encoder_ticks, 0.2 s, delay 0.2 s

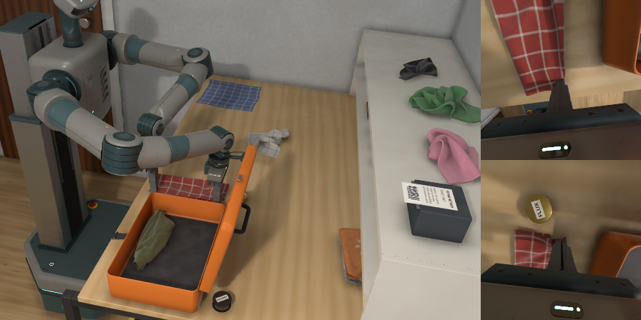R joints 95 39 -106 96 -87 77 -124, 637 -232 14, -1 0 -100, 0 -100 0, 2. L joints 97 -15 -104 95 95 -74 108, 408 -221 16, 0 0 -100, 0 -100 0, 0. Torso joints 589. Base. Camera 884 -1457 1068, -12 81 -57, 98 19 6
3132,2491,846,3135,1058,2929,633,2,3153,1879,867,3127,3134,1206,3280,0,589,0,0,2048

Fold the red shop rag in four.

3132,2491,846,3135,1057,2928,633,0,3156,1879,872,3127,3139,1202,3278,30,589,0,0,2048
